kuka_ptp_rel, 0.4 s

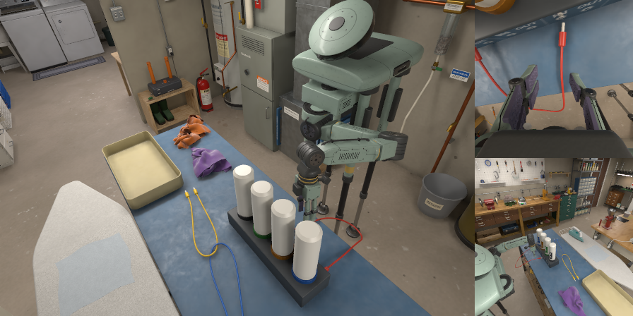R joints -93 102 71 110 -102 -99 -1, 602 278 101, 11 9 -99, -31 -94 -12, 50. Torso joints 604. Base. Camera 1136 698 922, -42 -65 -64, -79 61 -9

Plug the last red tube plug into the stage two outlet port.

PTP_REL {A1 6.18, A2 1.35, A3 5.66, A4 -5.60, A5 -3.33, A6 0.76, A7 1.68}
